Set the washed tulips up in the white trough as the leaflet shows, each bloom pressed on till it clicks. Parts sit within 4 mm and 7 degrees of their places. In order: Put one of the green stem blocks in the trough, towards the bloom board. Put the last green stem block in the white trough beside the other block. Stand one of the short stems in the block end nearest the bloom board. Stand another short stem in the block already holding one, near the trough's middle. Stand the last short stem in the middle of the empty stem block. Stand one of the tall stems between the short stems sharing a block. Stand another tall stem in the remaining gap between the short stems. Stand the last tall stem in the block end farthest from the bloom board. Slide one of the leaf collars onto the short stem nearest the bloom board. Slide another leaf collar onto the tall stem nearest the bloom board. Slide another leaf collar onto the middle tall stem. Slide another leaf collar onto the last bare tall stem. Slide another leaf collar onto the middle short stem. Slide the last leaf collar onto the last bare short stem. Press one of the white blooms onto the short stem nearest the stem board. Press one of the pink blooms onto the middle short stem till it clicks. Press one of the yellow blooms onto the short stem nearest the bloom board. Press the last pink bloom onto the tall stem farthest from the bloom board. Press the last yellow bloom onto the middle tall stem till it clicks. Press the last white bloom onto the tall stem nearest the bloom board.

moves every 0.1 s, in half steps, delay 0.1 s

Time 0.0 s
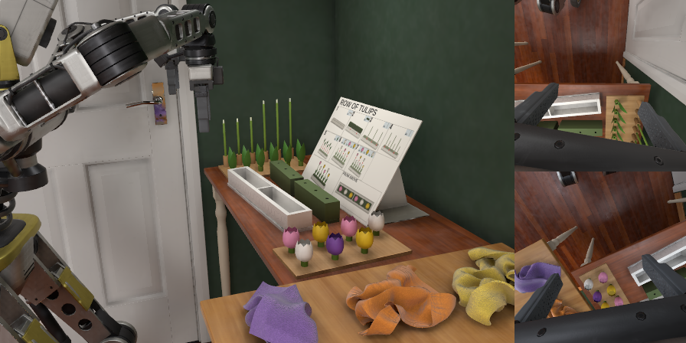C517 R470558516500600500493500600110e443513450 L435555630500600500493500600110e365517634

hold
R500496500 L500496500
R500482500e500482500 L500482500e500482500
R500466500e500464500 L500466500e500466500
R500454500e500456500 L500454500e500456500
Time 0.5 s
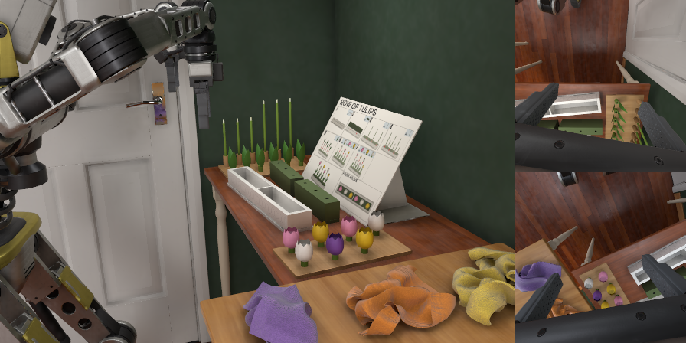C517 R470555516500600500493500600110e443512450 L435552630500600500493500600110e365515634

R500448500e499454502 L500448500e501452498
R500452500e499456502 L500452500e501452498
R500458500e500458500 L500460500e500458500
R500460500e500458500 L500460500e500460500
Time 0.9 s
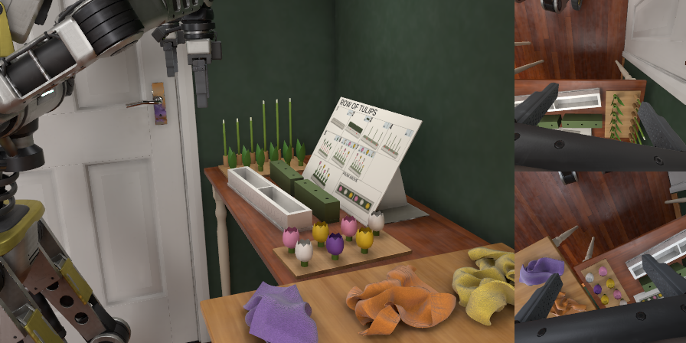C517 R470544516500600500493500600110e443502450 L435541630500600500493500600110e365505633

R500460500e500460500 L500460500e500460500
R500468500e501464498 L500468500e499464502
R500484500e504476497 L500482500e498478504
hold
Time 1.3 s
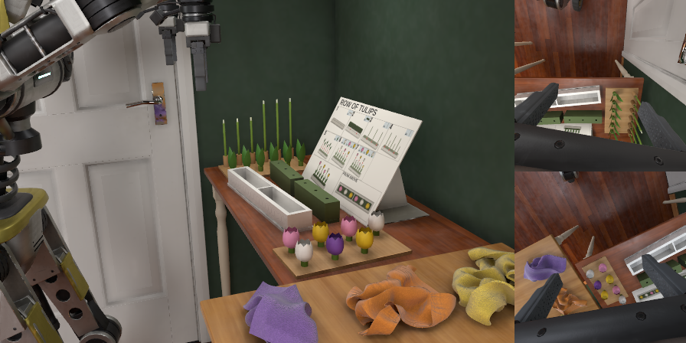C517 R470536516500600500493500600110e443493450 L435534630500600500493500600110e365496633

hold
L500500500
hold
hold
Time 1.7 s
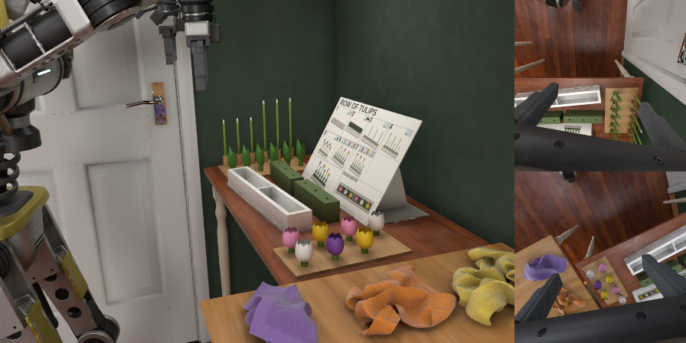C517 R470536516500600500493500600110e444492450 L435534630500600500493500600110e365495634

hold
L502500501501500498500
L506500501500500496500
L509500500502500492500e494500499
L513500502502500487500e489500499
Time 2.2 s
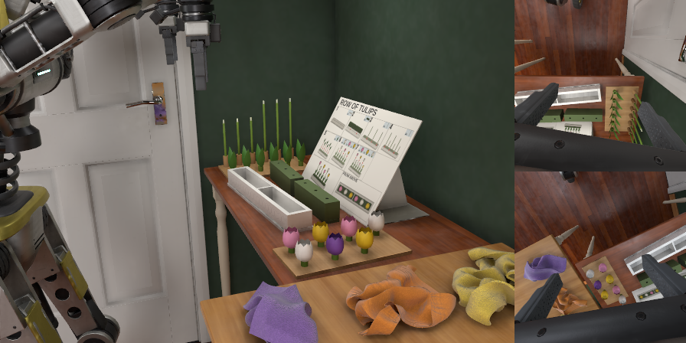C517 R470536516500600500493500600110e444492450 L436534630502600500493500600110e365496634

L514500503503500486500e487502500
L519500503502502483500e487504500
L523498503504502479500e487506500
L526496502503502477500e484508501
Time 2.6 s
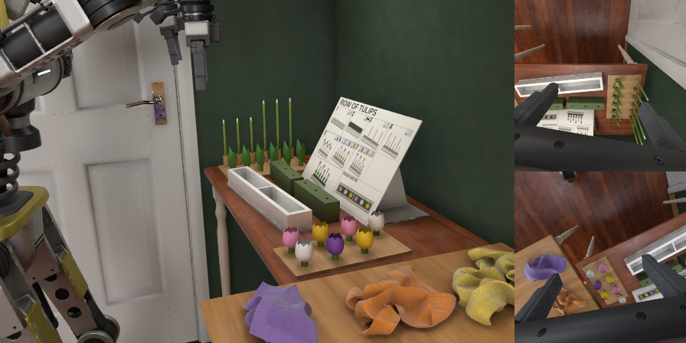C517 R470536516500600500493500600110e443492450 L440534630514599502494499600110e362496634

L529494501504502475500e481508502
L531492500504504470500e479510501
L535490497503504468500e477514502
L536486495504506466500e479518503
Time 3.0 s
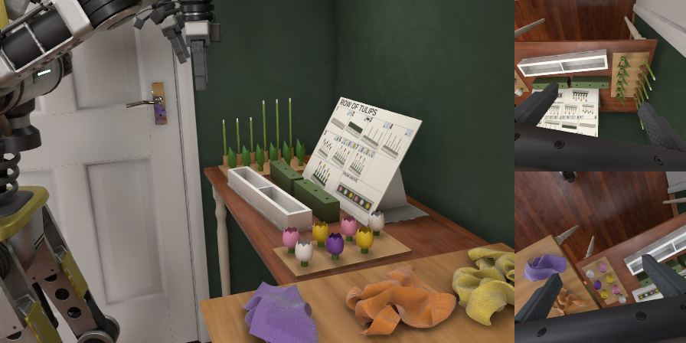C517 R470536516500600500493500600110e443492450 L446532630535594504496497600110e358498634

L538480492504506464500e477516502
L539474488504508462500e477518502
L539468484503510459500
L540464478503512454500
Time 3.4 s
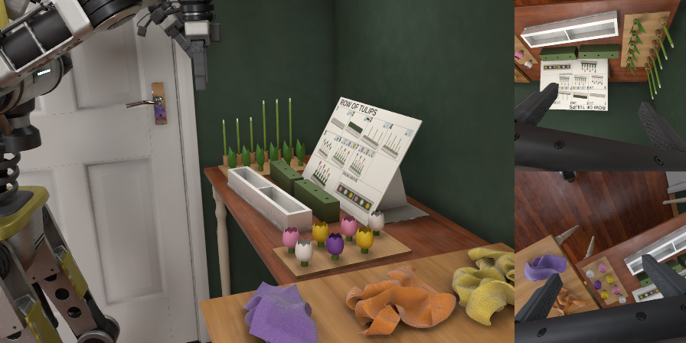C517 R470536516500600500493500600110e444492450 L455528628560580504500495600110e353501634

L540456473503514453500
L544444470506516447500e485530504
L546434470509518442500e492538507
L546424470515520438500e498536508
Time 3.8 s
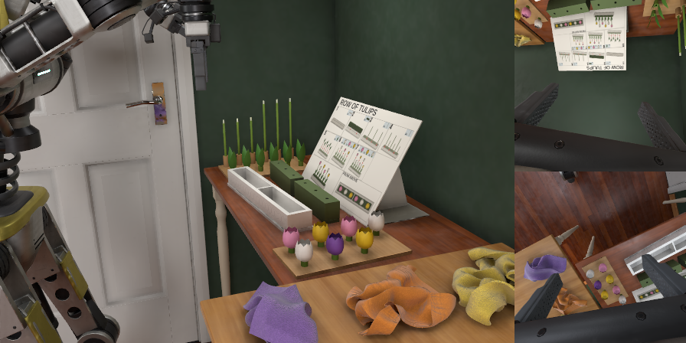C517 R470536516500600500493500600110e444492450 L464517622586552498509489599110e349507635

L544418470525522436500e507530508
L540416469532522436500e515528510
L534416463537524434500e523530512
L523420453545526433500
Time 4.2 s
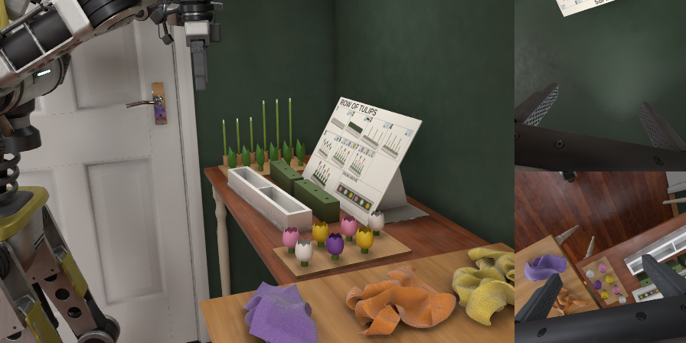C517 R470536516500600500493500600110e443492450 L474499615599507488514464592110e351514637

L511430443549526433500
L498442428553528435500
Re500498500 L484456411554530436500e543526508
L472474399554532440500e547530508
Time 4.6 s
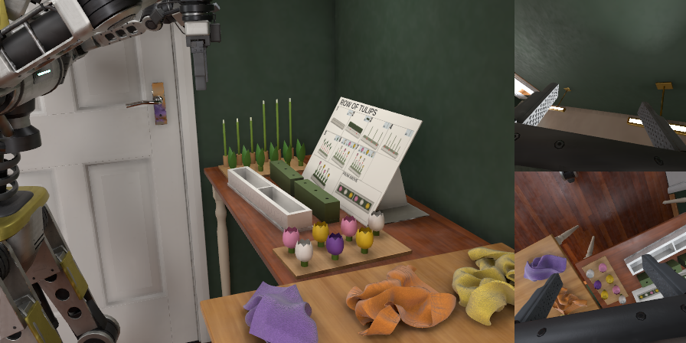C517 R470536516500600500493500600110e443492450 L475485601587469462503427568110e358519639

L461488389555534443500
L455510384558536446500
L448522385559538449500
Re500500500 L445540390561538454500e547498499
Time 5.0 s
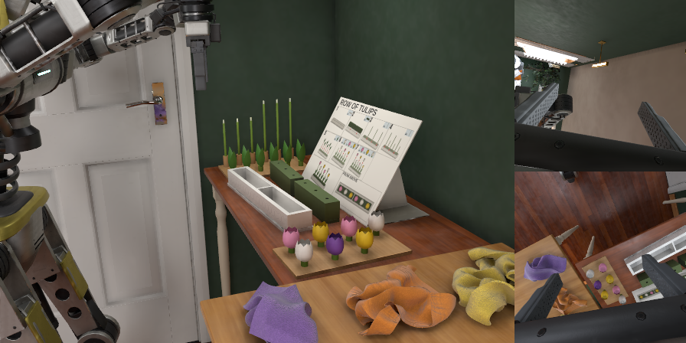C517 R470536516500600500493500600110e443492450 L466483576556462426480408533110e369524640

L445556399563538460500e545488495
L439574398571542455500e547480495
L450586421568536462500e542478492
L459590448565532468500e536476491
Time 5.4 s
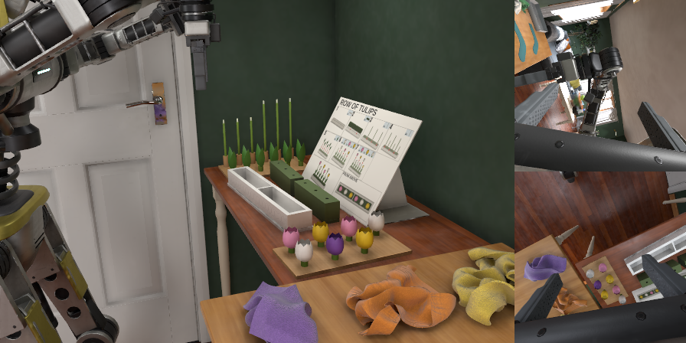C517 R470536516500600500493500600110e444491450 L454497554523491403455411497110e379522640

L466592470566530470500e537472489
L477592488567528473500e532468489
L487590504567524478500e528464489
L492582521566520479500e521466490
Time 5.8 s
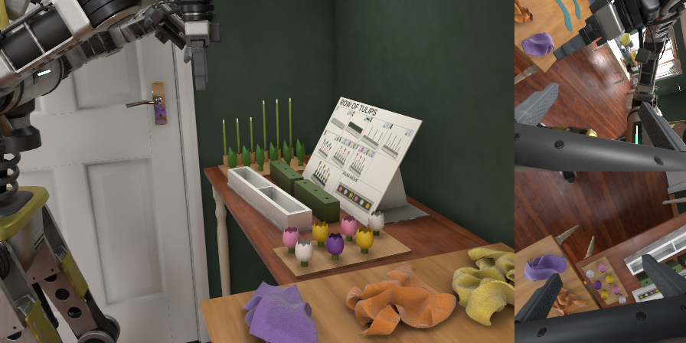C517 R470536516500600500493500600110e443492450 L448517549504538408433432469110e386516638

L498572535563518482500e516464490
L504562547559514485500e513464488
L509552554555510487500e511464487
L510540556553508488500e508468488
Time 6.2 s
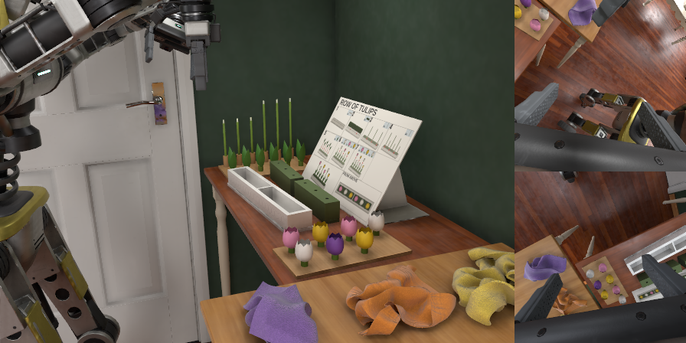C517 R470536516500600500493500600110e443492450 L448533557502575434421461453110e390509635

L512528557547506490500e505470489
L511518555542504492500e503472490
L510512552538502492500e500474491
L510508547534500495500
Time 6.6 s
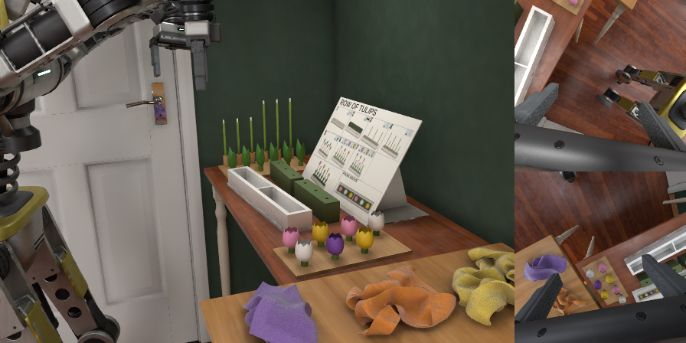C517 R470536516500600500493500600110e443492450 L450538570506593464417484446110e391502633

L507502539527500495500
L507500530522500495500
L505498522515500496500e498486495
L502498514510500498500
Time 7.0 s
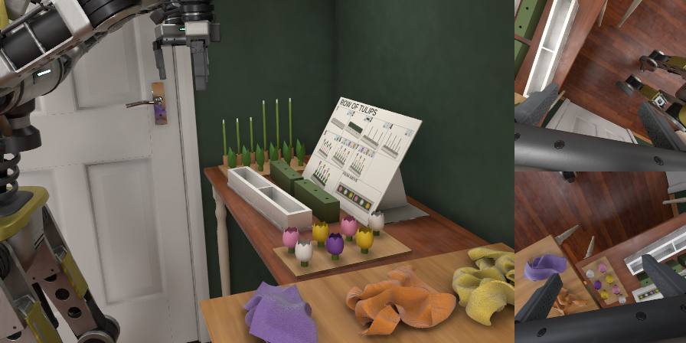C517 R470536516500600500493500600110e443492450 L452539578509598483417498445110e391499632

L501500507
hold
hold
hold
B501500500
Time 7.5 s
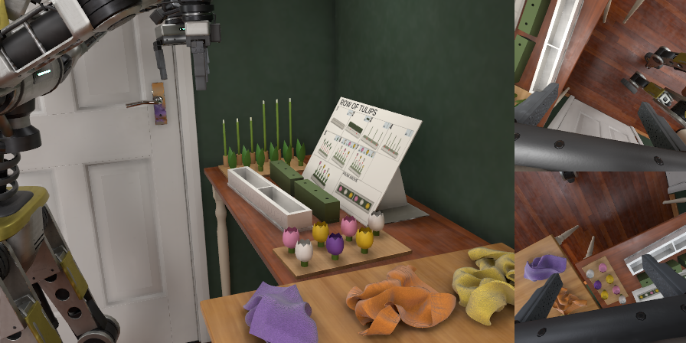C517 R470536516500600500493500600110e443492450 L452539580510598486417500445110e391497631

B507500503
B517500507
B529500512
B539501517
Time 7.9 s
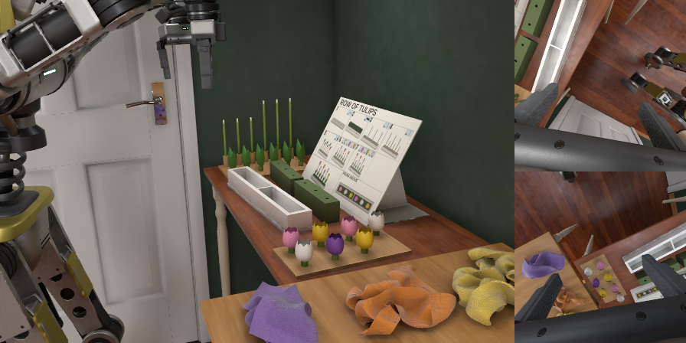C517 R474536518500600500492500600110e447492451 L455539581510598486418500443110e393497632

B548501521
B555501523
L502500501 B561501525
B564502527
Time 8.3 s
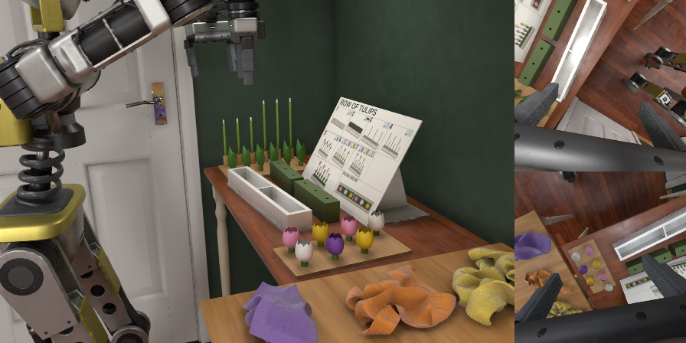C517 R495536528500600500485500599110e471492458 L473539589511598486421500438110e406497636

R501500503 B564502527
B562502527
B559501525
B554501523
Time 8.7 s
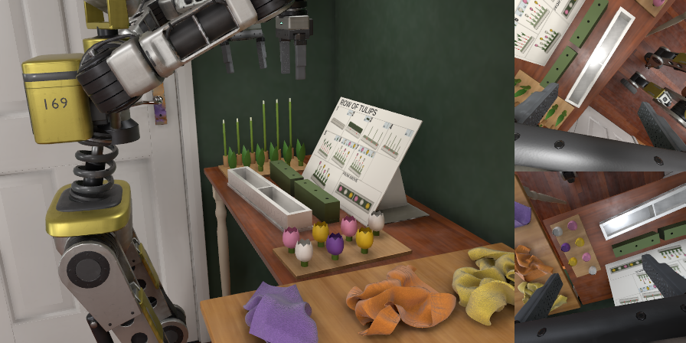C517 R522536542500600500477500597110e503492471 L494539602512598487427500432110e423498642

B547501520
B538501516
B528500512
B517500508
